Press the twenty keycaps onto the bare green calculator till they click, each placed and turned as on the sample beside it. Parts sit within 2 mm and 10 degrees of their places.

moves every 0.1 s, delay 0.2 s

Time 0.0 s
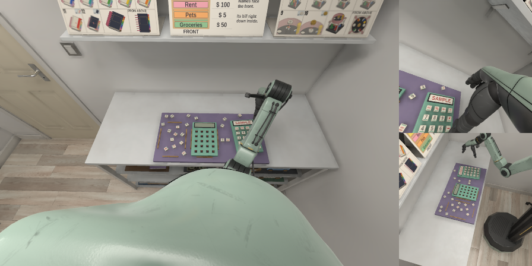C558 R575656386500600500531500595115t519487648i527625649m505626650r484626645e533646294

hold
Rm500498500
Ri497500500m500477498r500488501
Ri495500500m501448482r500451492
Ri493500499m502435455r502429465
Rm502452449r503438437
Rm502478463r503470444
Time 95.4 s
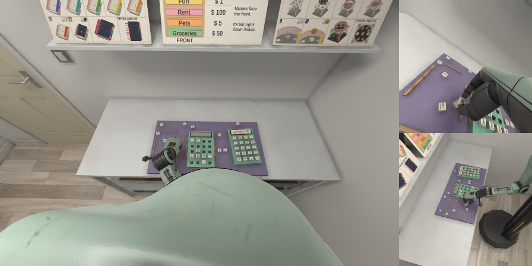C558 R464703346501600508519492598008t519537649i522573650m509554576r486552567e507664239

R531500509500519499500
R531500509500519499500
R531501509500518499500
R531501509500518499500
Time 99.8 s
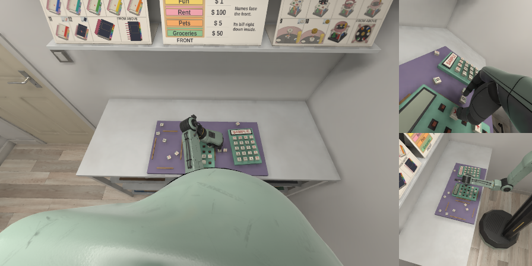C558 R522709360508600500600492495020t519529649i520583650m508552588r487548580e499660272

Rt500501500
hold
R501506499
R501499499t501500500
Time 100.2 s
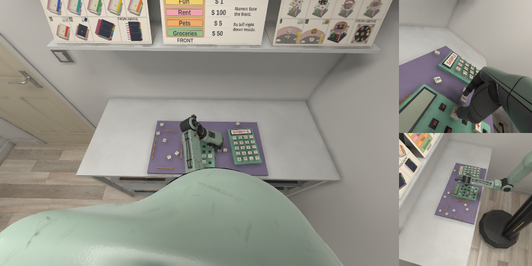C558 R522709360508600501600492495018t519530649i520583650m508552590r487548580e499660272

R500492500499499498500t501499500i500501500
R494489506499496499500
R486490512500493500500t500499500
R476493522500491500500
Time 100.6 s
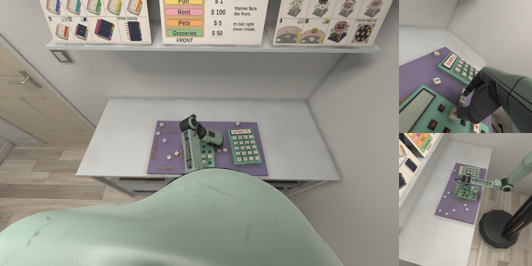C558 R522706360509600500600491497019t520530649i520583650m508552590r487548580e499660272

R468496531500491499500
R464497535500491500500
R464498535500491500500
R464500534500491500500
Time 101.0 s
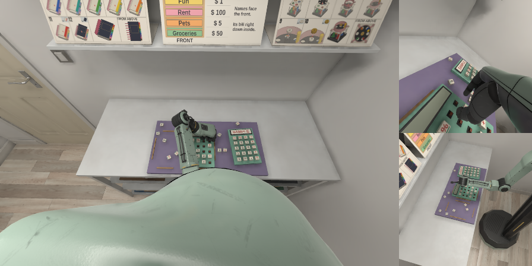C558 R512704369509600500599491508020t520529649i520584650m508552590r487548580e495658279

R464501534501491501500
R464501534501491501500
R466504533501491501500
R473513526501491501500
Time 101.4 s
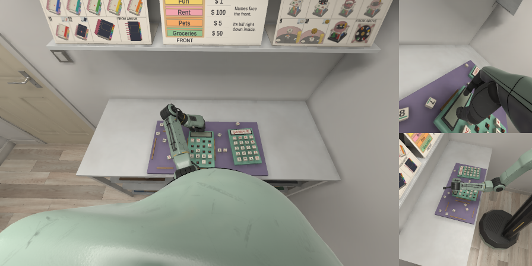C558 R496704384509600501597490521020t520529649i520584650m508552590r487548580e488652291

R483520517500491501500
R493514507
R499504501501498501500
hold
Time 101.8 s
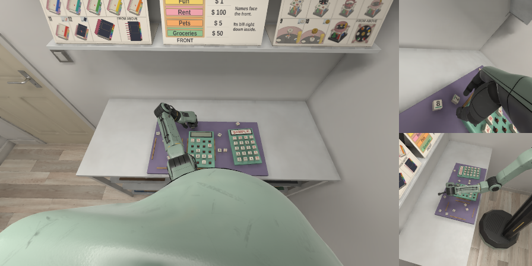C558 R484709396509600502593491535020t520529649i520584650m508552590r487548580e482645300

hold
R500500501
hold
R503503504
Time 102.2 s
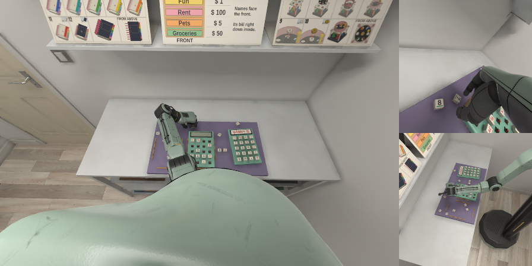C558 R484710396508600503593491536020t520529649i520584650m508552590r487548580e482645300

R509508510501501500500
R511512511i500499500
R507515506
R503513502t499504500i500495500
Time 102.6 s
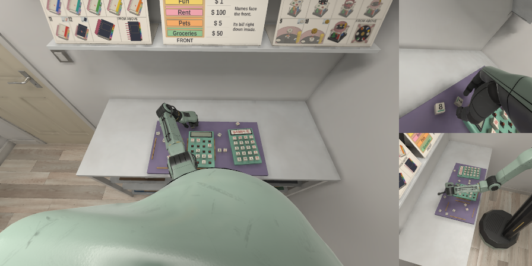C558 R486713399508600503593491535020t520529649i520584650m508552590r487548580e482644302

R501510500t500508500i501492500
R500506499t500511500i501493500
Rt500505500i501493500
Rt500506500i500495500
